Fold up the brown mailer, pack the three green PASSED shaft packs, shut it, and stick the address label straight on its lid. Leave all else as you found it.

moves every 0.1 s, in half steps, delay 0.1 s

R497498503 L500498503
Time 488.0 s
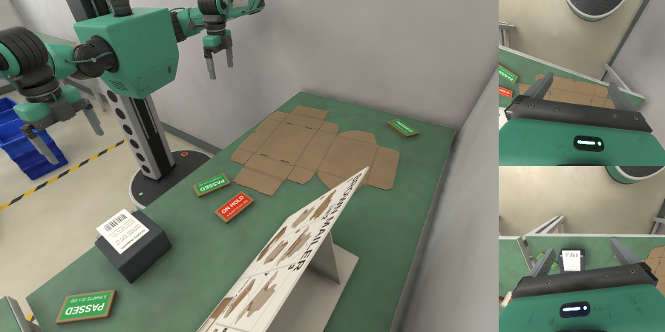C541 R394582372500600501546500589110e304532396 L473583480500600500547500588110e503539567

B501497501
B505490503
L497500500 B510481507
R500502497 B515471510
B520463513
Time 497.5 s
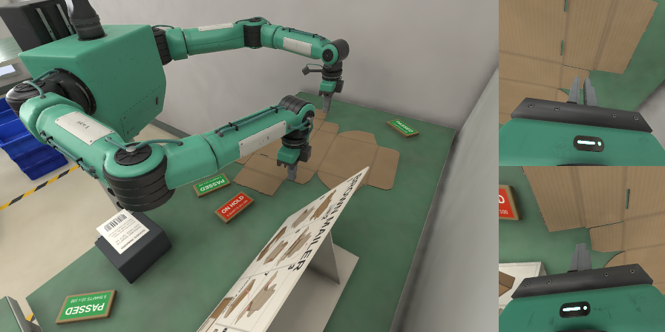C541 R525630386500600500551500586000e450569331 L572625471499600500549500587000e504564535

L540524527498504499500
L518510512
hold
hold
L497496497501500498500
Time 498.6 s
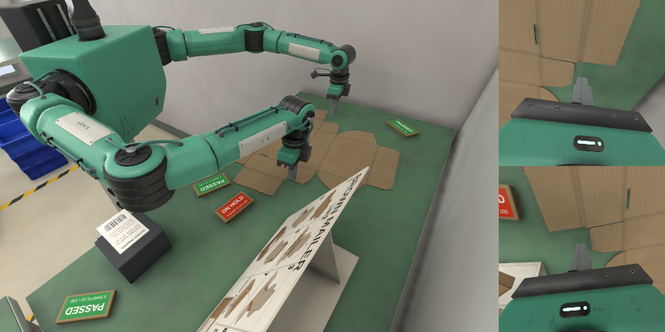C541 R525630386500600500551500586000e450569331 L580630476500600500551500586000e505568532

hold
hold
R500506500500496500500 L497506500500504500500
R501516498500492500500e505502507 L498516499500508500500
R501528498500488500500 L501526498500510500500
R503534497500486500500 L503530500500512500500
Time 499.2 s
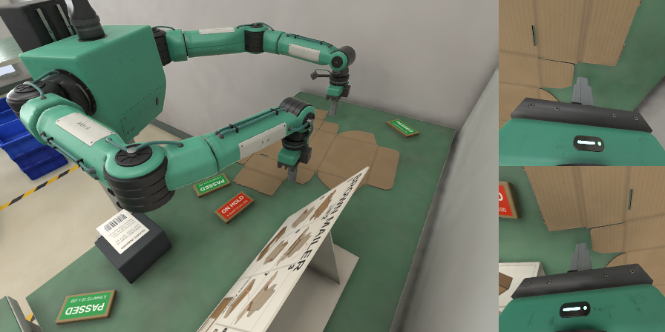C541 R526632385500600500549500587000e450569331 L580632476500600500554500584000e505569532

R501530498500486500500 L503528500500512500500
R503522500500490500500 L500522497500510500500
R505510507 L493508492
R506502515 L489500486e503496487
R509500520 L487500481
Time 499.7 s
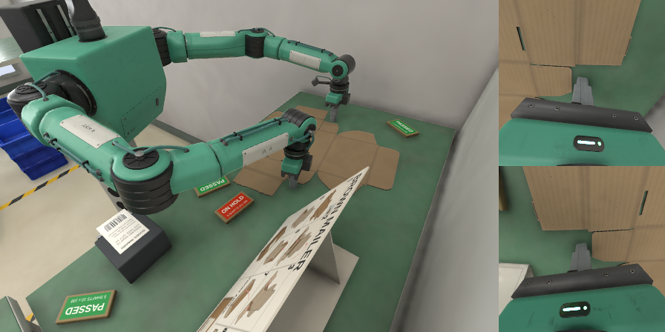C541 R527639386500600500540500592000e451573333 L580638475500600500561500579000e505572529

R509500520 L488498480498500499500
R506498512498500493500 L492496488497500495500
R502496510497498485500 L493494489490502490500
R502494507493498477500 L495492491484502482500
R502490507490500468500 L495490491478502477500
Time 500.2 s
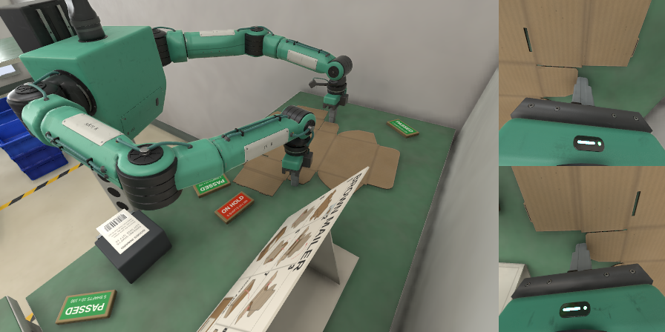C541 R528639388504600497540501592000e452572334 L579638473504600498561499580000e504571533

R501488508488500464500 L492488491474500471500
R501486508486502463500 L493484489473496470500
R501480511486508466500e497482495 L492480488476492473500
R504472514490514471500 L489474486479486478500
R506464521501518480500 L484466479483482489500
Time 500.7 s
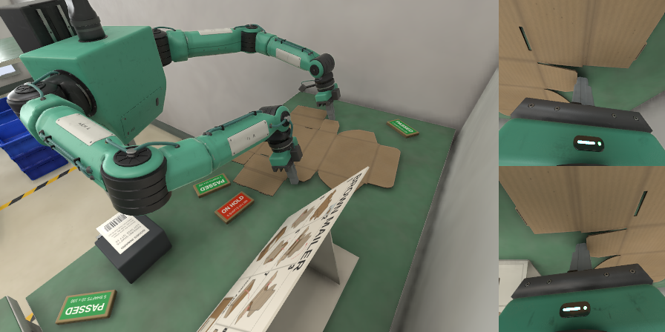C541 R528636388531593483544502590000e449569329 L579636473530594481557499582000e498573550

R510462526512518489500 L480460474486484504500
R512462533524510499500 L477460465486492520500
R517468542533500506500 L472470459488500531500
R521482556537490512500 L461484450494508536500e521492452
R525492564533486514500 L456492446498514537500
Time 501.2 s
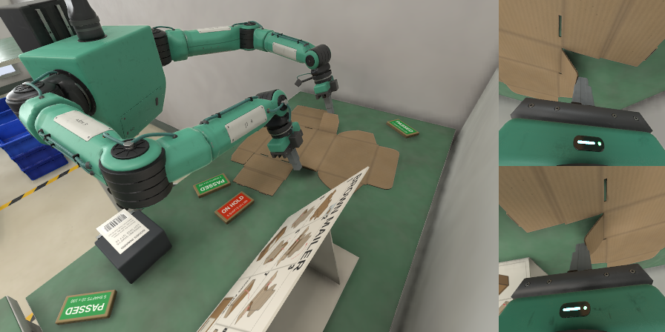C541 R531627394535593490554488584000e450567331 L574626467526593473547512587000e498571551

R527502568530488517500 L452500438502514535500
R531514569528490520500e536530560 L452514435504510534500
R529532560523492519500e533530561 L459530443504508529500
R522542546519494515500 L468540456507506523500
R513544529511496509500 L479544472504504514500
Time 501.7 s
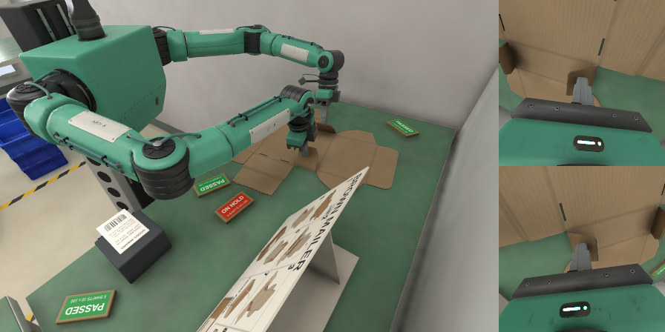C541 R540631413517596520549474583000e458576345 L563630450490596474549527583000e504573531

R506536515 L488538483502502504500
R501520506 L495520493
R499506502 L497504497
R495492496499500502500 L500490503502500501500
R493474489497500503500 L504472508503500500500
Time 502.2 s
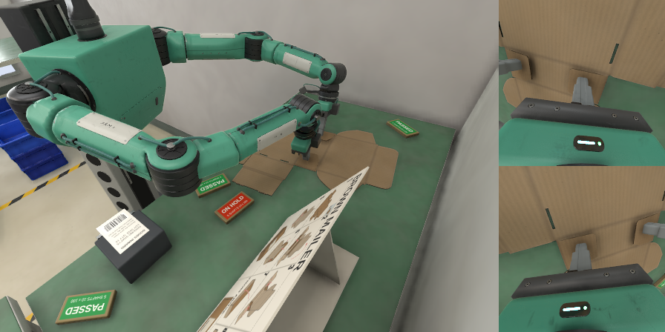C541 R542636416514596523548473583000e459579347 L561636448487596476549527583000e505575528

R486450479496500502500 L510450519505500497500
R481434469493500502500 L516434528507500495500
R477428461491500505500e494452479 L521426535508500493500e500458500
R471430453489500507500 L525430546511500493500e501454506
R450450444489500507500 L524450569513498493500
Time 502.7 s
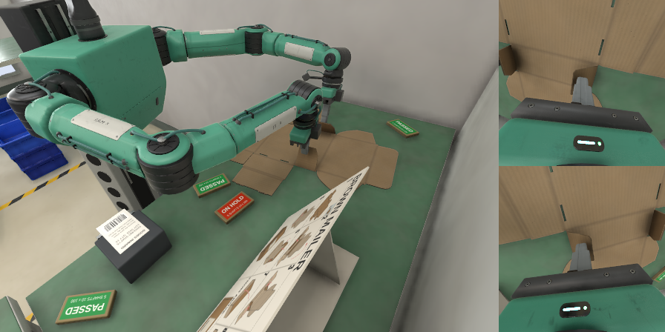C541 R538622408511598517549480585000e457568341 L566622454490598482550521584000e505565531

R431474436489500507500 L522474590512498494500
R421494433489500507500 L517494599509500495500
R416506435491500505500e449494433 L516506604511500493500
R414518435492500507500 L515518602511500493500e484500549
R415526436491500508500 L513524601509500495500e483504546
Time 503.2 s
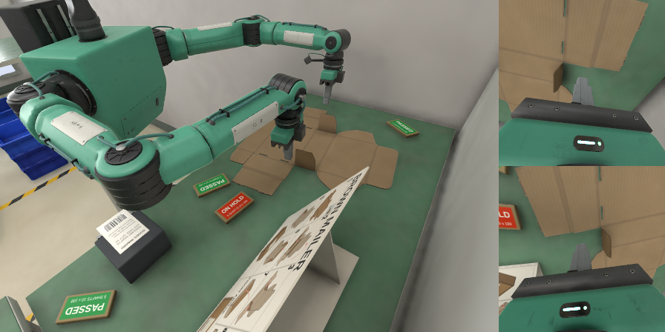C541 R521618393506599509550490586000e447566327 L571618477495599491550510586000e502564542

R418534439491500508500 L511530597509500495500e483508543
R422538444491500505500 L511534591509500495500e483510537
R440528456493502505500 L509526572507500495500
R459518472496500505500 L504518549505500497500
R479510485 L500508523
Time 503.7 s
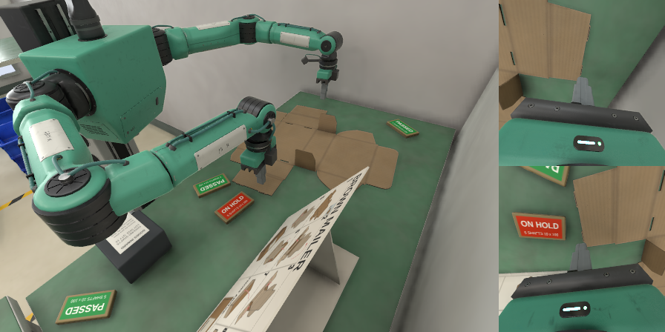C541 R500626378501600501551499586000e432567312 L574626502500600499551501586000e497565555

L499502507
hold
hold
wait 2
L497496497
hold
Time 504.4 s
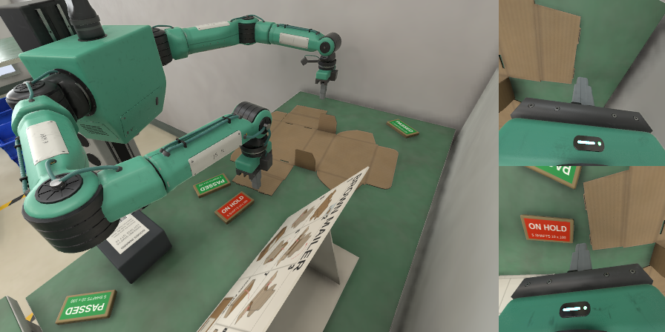C541 R499627376500600500550500587000e431568312 L575627504500600500551500586000e496565555

L498496499
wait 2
R488504506498498499500 L488504506500502500500
R478512511498496499500 L477512512500504500500
R469520516500494500500 L469518519500506500500
R465522518500494500500 L465520521500506500500
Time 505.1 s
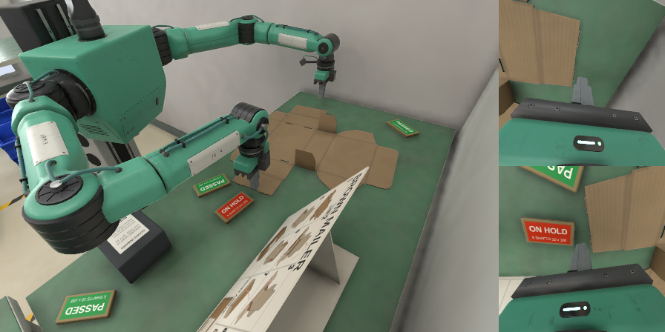C541 R497629377500600500549500587000e431568312 L573628505500600500552500585000e495566557

R464524519500494500500 L465524521500508500500
R464524519500492500500 L465524521500508500500
R464524519500492500500 L464522522500508500500
R465524518500492500500 L464522522500506500500
R469520516500494500500 L469520519500506500500
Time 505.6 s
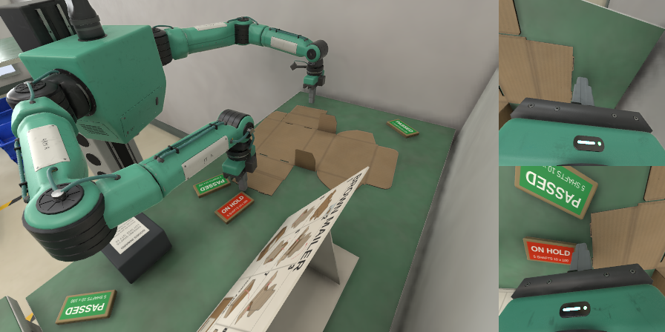C541 R488635383500600499543500590000e429572310 L564635511500600500558500581000e490568567

R473526514502496501500 L474516513
R486528514 L481508498500502500500
R494528521502498504500 L486502486e501496498
R499528527 L488498480
R503526531 L491498482
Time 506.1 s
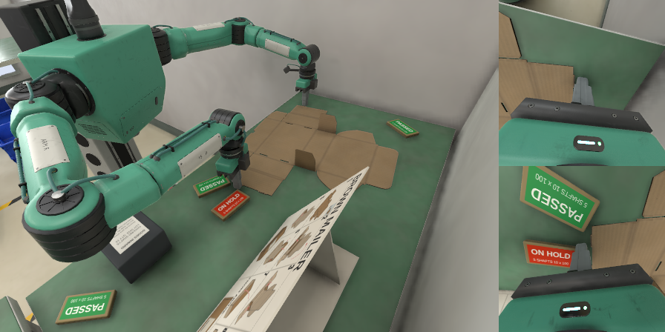C541 R484635385502600497540502591000e429572311 L558638512501600500560500580000e486569571

R502526517503500500500 L495498491495500496500
R500522503499500492500 L499494494492502491500
R497520500497500482500 L500492500489500486500
R498516499493500477500 L500490500484500479500
R497514497490500471500 L500490500480500474500
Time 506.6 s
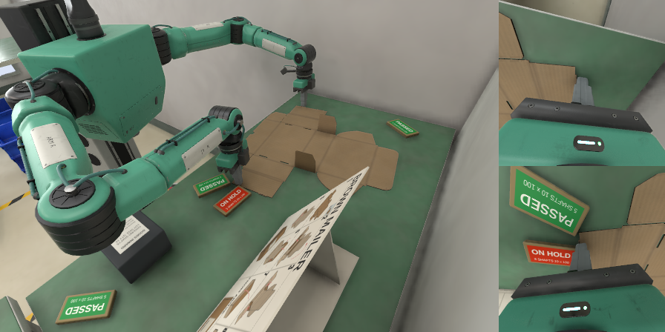C541 R485636389509599495540501592000e432573313 L556638511507600495561500579000e484569574

R497510497488502470500 L500490500479498472500
R498504499487506471500e506500505 L498488499479494472500
R499498502489512473500 L497482495482490475500
R501484506494516479500 L493472492485484483500
R502468510500518487500 L489464488489480491500
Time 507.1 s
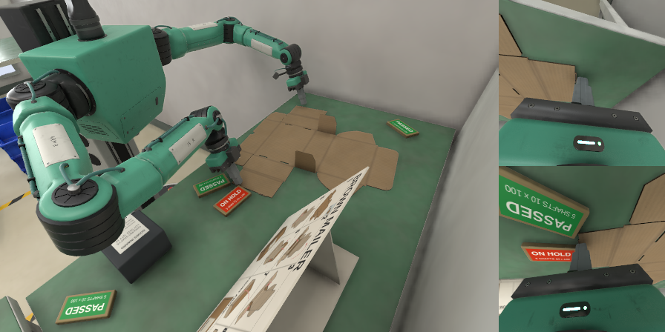C541 R485636389535592482544501590000e432573313 L557635510531592478557500582000e473571586

R506460518511516496500 L485462483491484505500
R511462524520512501500 L483462476492490516500e513486490
R517470529525502507500 L481468469495498525500e531482474
R519478534523494513500 L478476464503506528500e538490466
R516484528516492515500 L480484468505510522500
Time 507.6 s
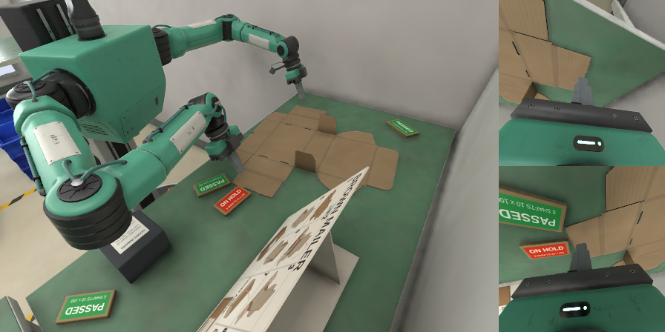C541 R488627396534594491553489584000e435571315 L553626504525594475547511587000e475567584

R510490519510492513500 L485492480507508513500
R497504500504494514500 L496502502511504509500
R484514479502496517500 L509512520515502510500
R473522457501498524500 L523522539523502513500
R466524447502500530500e472502477 L528524548527502517500
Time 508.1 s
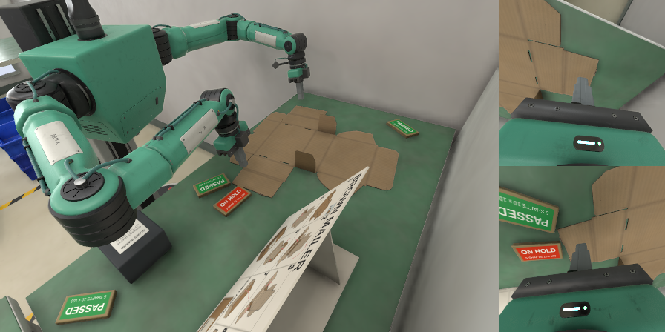C541 R488627396519598498550492586000e433572314 L552627504511598484550509586000e481567578

R468514456503500528500 L520514545524502515500
R472498477502498523500 L504498534518500512500
R475482524 L467480509511500506500
R480474566500500503500 L433472484e485486519
R483488594 L409486470e480488525
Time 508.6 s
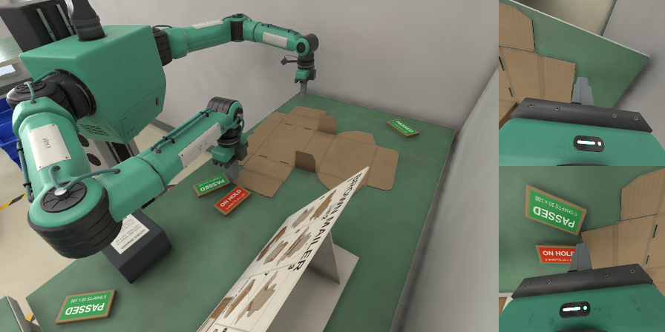C541 R482628391501600500550500587000e431571312 L553628512500600500550500586000e484566574

R485508598 L405508464
R487524577 L423522471
R490524551 L448524481
R491516524 L474516491
R495506506 L490504497
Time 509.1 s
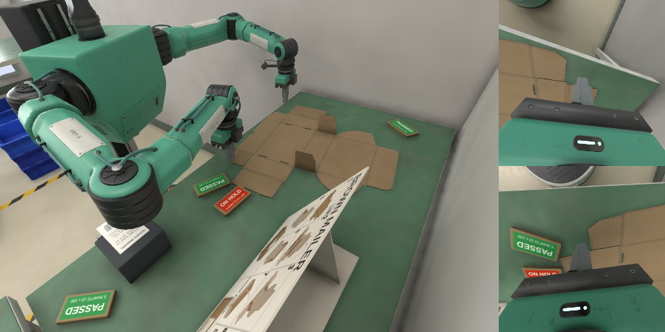C541 R478630412500600499550500586000e445574325 L534630505500600500551500586000e479566580

R498500499
hold
hold
L498498499
L498500499
hold
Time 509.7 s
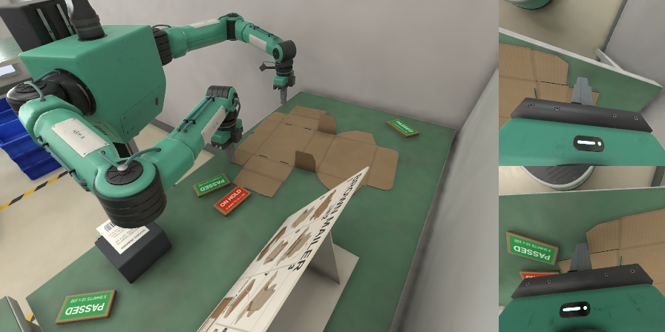C541 R478631413500600500550500586000e445574326 L532631505500600500551500586000e479566580

hold
hold
R498506496500496500500 L498504496500504500500
R498516493500492500500 L495514493500506500500
R498526490500488500500 L493524489500510500500
R498530490500484500500 L492530488500514500500
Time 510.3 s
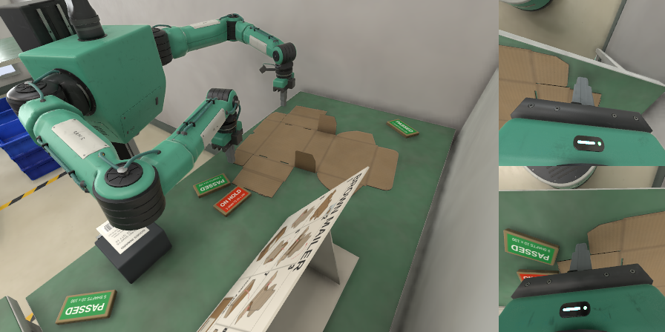C541 R478635412500600500546500589000e444576325 L532634504500600500554500584000e479567580

R498526493500486500500 L492526488500512500500
R498518496500490500500e498502499 L493518489500508500500
R503510505 L489506486
R509502518 L487500481
R516502528 L493498489
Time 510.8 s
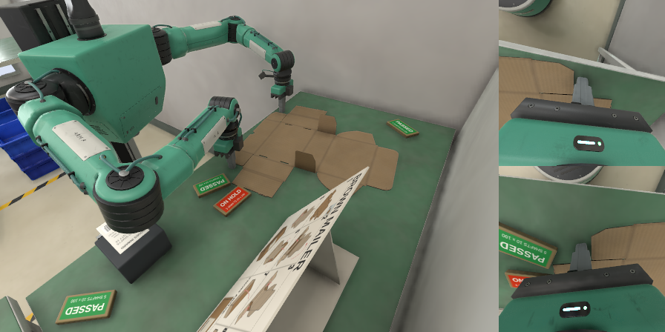C541 R479639413500600500538500592000e445577326 L530638500500600500560500580000e481569578

R519502534 L505500507
R523502542 L511498522
R525502546 L513498526498502499500
R518500535500498490500 L507496516494502495500
R511498522498498483500 L499494502489502488500
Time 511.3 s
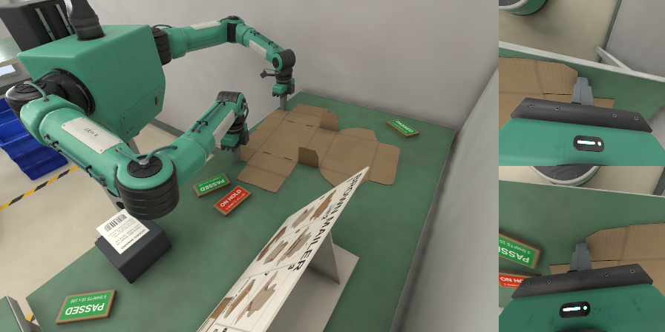C541 R483638419500600497538503592000e451577334 L533638505502600500559499580000e478569580

R504494514496500473500 L495492493482502481500
R502492510492500465500 L493490489477502474500
R501490508489502463500 L493488489474500471500
R502486510487504461500e516484521 L492486488474496471500
R504480511489508466500e520482529 L489480486477490474500
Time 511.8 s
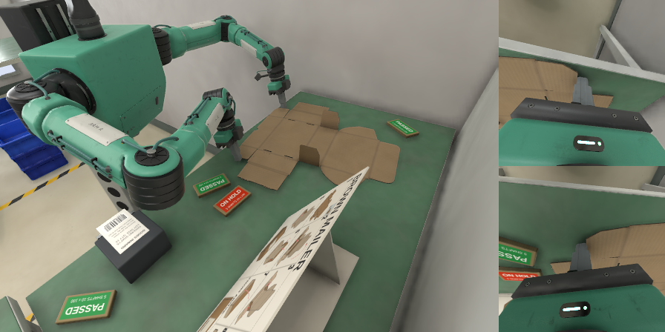C541 R483637420527595486541502591000e453574337 L534636506526595484557498582000e467569590

R506472515493514471500e522480530 L487474481481486479500
R508464522502518481500e517488524 L483466476484484492500
R511460527513516490500 L480462471485486506500
R515464533526508500500 L476464463485494521500
R523470539535500505500 L475474454488502534500e535490477
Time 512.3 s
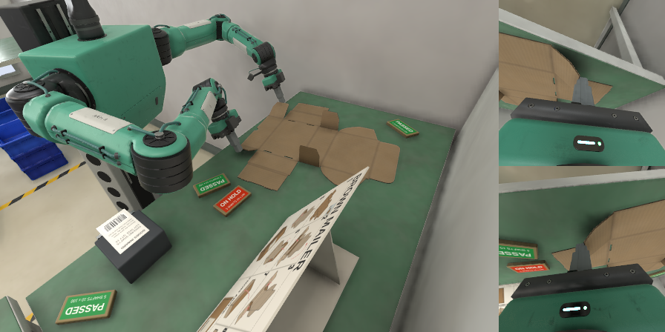C541 R486628424537592484553493585000e456571341 L531627502532592476546507589000e464568593

R535484549537490512500 L473488442493510538500e551490462
R542492552533486516500 L473492435498514534500e560496451
R542504560532488518500 L467502429501512534500
R539516563529492518500 L464514430504508534500
R533532555522492518500 L468530441506506528500
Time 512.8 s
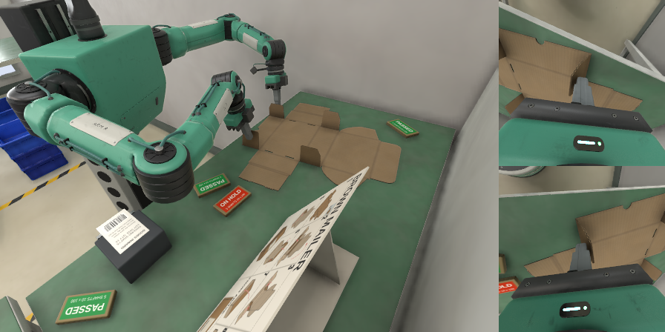C541 R496628440522596515548476584000e456579343 L523627485498596473548525584000e479568580

R524542543516494515500 L474540453505506522500
R514542527511496509500 L480542471503504513500
R506536512 L489536486501502506500
R499520504 L492520494
R497506500e502496501 L497506497500500500500
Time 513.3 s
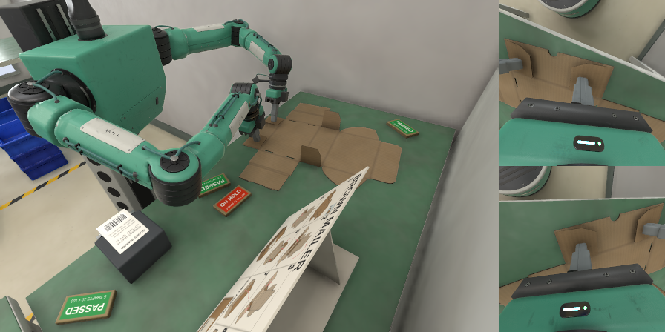C541 R500636446514596524547473584000e457586347 L519636478486596476548528583000e485571573

R494492495499500502500 L499490504503500500500
R489470488497500503500 L503470513504500498500
R482444478495500503500 L510444523505500497500
R475428467492500504500 L515426533508500493500e493466512
R472424452489500507500 L526424544511500493500
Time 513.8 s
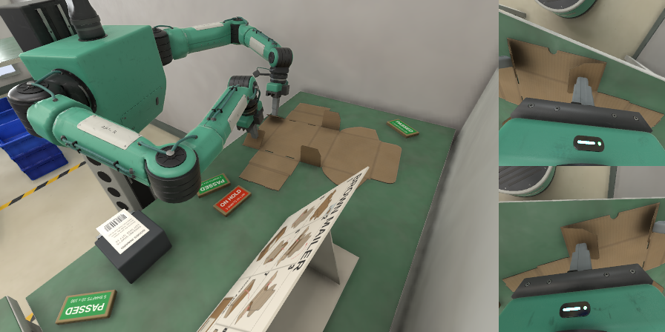C541 R497627442512597520548477585000e457580344 L522626483489597480548523584000e483567575

R470432435487500507500 L540432553513500493500
R480456414488500506500e472460446 L564456557512500494500
R489484393491500505500 L586484559509500495500
R501504382492500507500 L598504554509500495500
R508512383492500507500 L600512548509500495500
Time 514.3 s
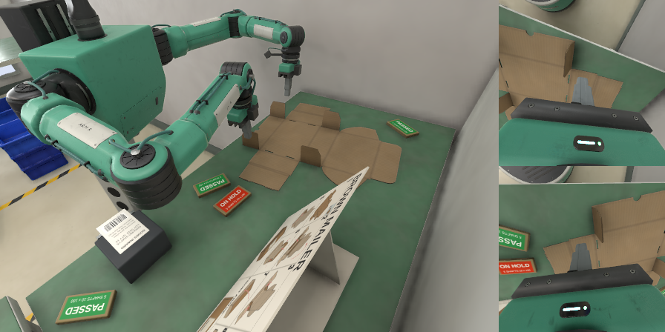C541 R493617421507599511549487586000e451572333 L538617496493599489549513586000e483563576

R512518386491500505500 L602518542511500493500
R517524390491500505500 L605526536509500492500e535500451
R523530392491500505500 L604532530508500493500
R525532396491500505500e468498469 L602532526508500493500
R521526417492500504500e478498480 L580528519508500493500
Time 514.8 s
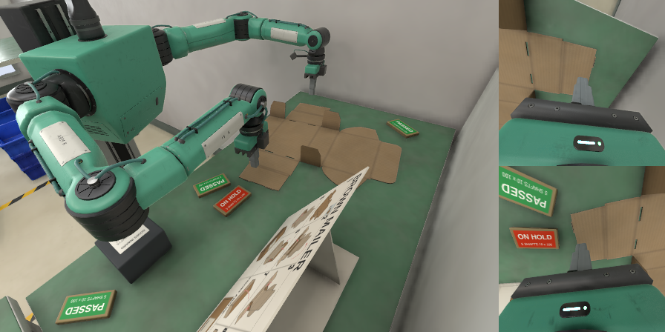C541 R499624392501600503549496587000e439573319 L566623507497600496550505587000e490563566

R514516445 L554518513507500495500
R504506473497500500500 L526508506
L507502501
R498498499
hold
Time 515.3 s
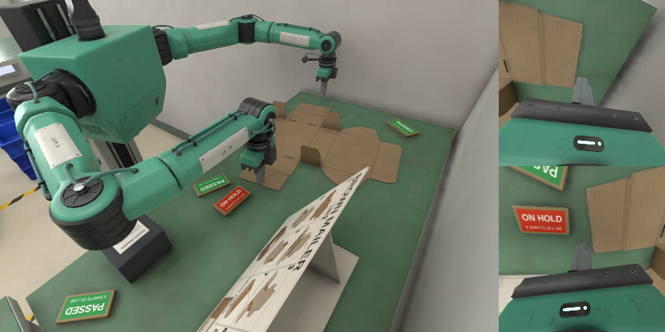C541 R502627381500600500549500587000e435573315 L576627510500600500550500587000e496565557

R497502500 L497500500
R493512505500496500500 L492512504500504500500
R487524510500492500500 L487524510500508500500
R481534513500490500500 L481534513501510498500
R480540515500488500500 L480540515501512498500
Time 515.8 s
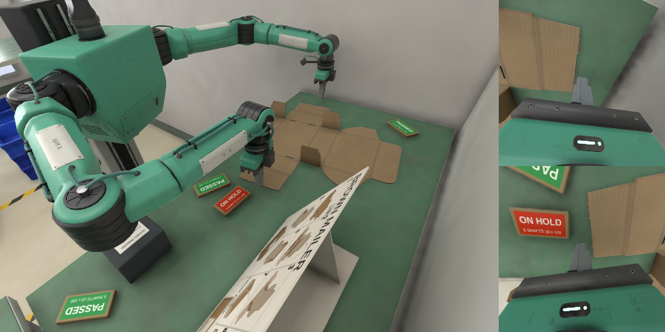C541 R500632383500600500545500589000e435575316 L574632511500600500554500584000e494567559

R481540513500488500500 L481538513500512500500
R484532513500490500500 L484530510500510500500
R494518513 L485516496500506500500
R505504517 L486502486
R508502522 L486500479
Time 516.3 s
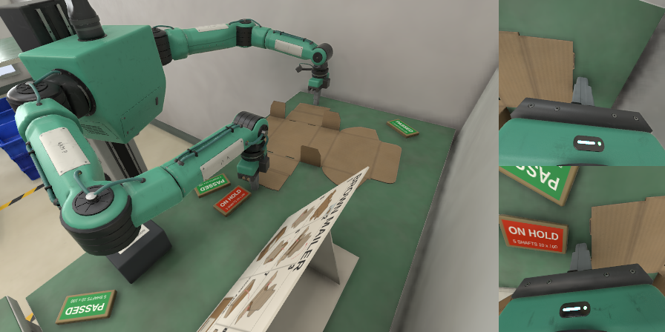C541 R497639386500600500539500592000e435579316 L571638513500600500560500580000e492570562

R511502522500500497500 L488500480
R507500513498500493500 L493498487495500496500
R506498512497500487500 L493496489491502492500
R504496511496500479500e497490495 L495494491486502486500
R504494511494500472500e493490492 L496492489481502479500e474500538
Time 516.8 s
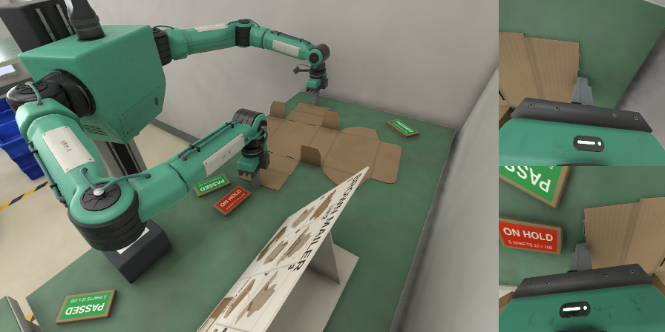C541 R498638388506600495539502592000e437578318 L569638511507600497560499580000e490570566

R504492508491500467500 L495490491477500474500
R504490508489500466500 L496486489476500473500
R502486510489504466500 L494484488476496473500
R502482510490508468500 L493482487477492474500
R504472514493512477500 L488474483482488481500
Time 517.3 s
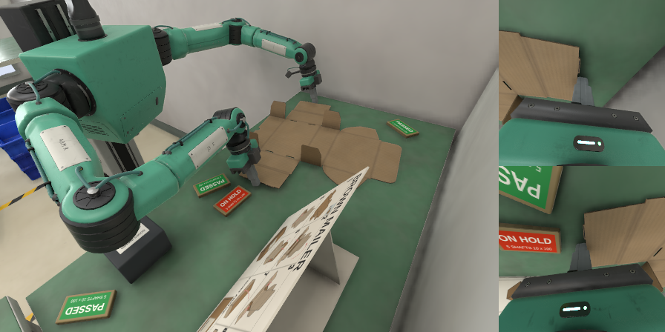C541 R499637388531594484543502590000e435577316 L570636511529594482556499583000e482571577

R508464519501516483500 L485466477486484491500
R510462526513516490500 L483462471487486507500
R514464530523510498500 L479464465488490518500
R518470538525500507500 L477470458493500525500
R521476540526494513500 L474480456500508528500
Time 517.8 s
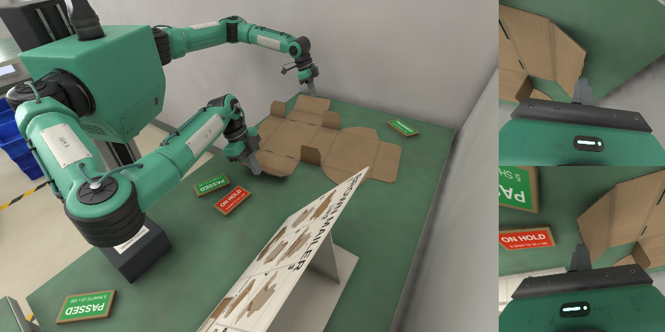C541 R501628393536592485553492584000e437576318 L567627507531592476545507589000e478569580

R521488538519490515500e517494517 L479492460504510524500e535490464
R514494521511492512500 L486492476506508515500
R497500500506494512500 L498500499510504510500
R484512479502498517500 L509510520514502511500
R474522456503498525500 L523520539521502515500
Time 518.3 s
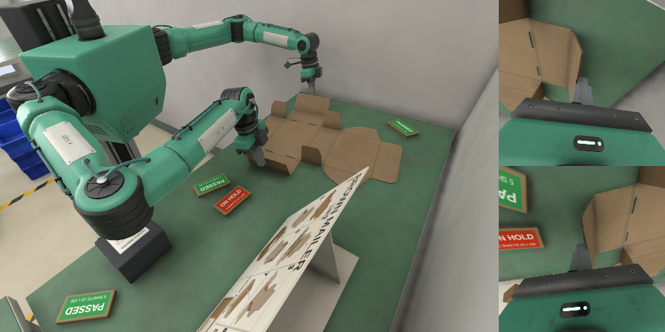C541 R503626398523597498549490586000e440575320 L564626502513597481549510586000e485567573

R469526446503498531510 L528524551527504517510
R470512455500492528507 L520510545526510513507
R475492477501482521505 L506490531519516508509
R486474504501472511500 L487474513513526500500
R498466524499466504515 L471466497507534495514
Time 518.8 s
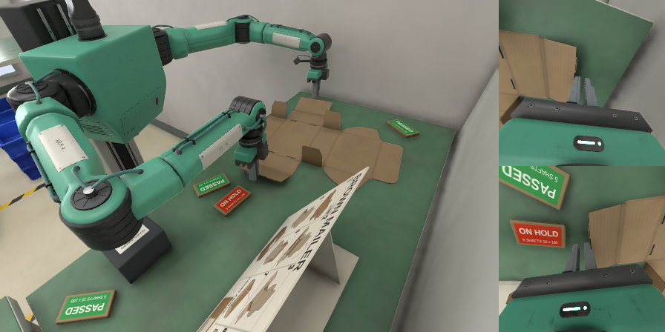C541 R497628389500600500539500592014e437575317 L568627512502600500560499580010e490566566

R513470539499462502500 L459466490502538494500e485484524
R525478546500460500511 L453472485501538493507e484486523
R529484547500460500500 L450478482502536494500e484492523
R528484548500462500510 L448480481502536494507e484496520
R528484548501462498500 L450478482502538494500e484494520
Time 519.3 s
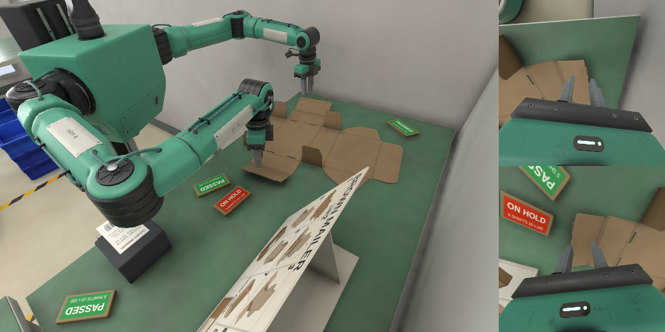C541 R502622400499600500507500600045e444572325 L557621509508600501581493558036e486563572

R528486548501462498511 L449478484502538494507e485496519
R529482547498462499500e521492528 L448476481502536494500e485494519
R527484545498460499510e533488548 L450480482502536494507e483492517
R527488545500460500500e534488551 L451482481501538496500
R527490545500462500511e531494551 L452482479501538496507
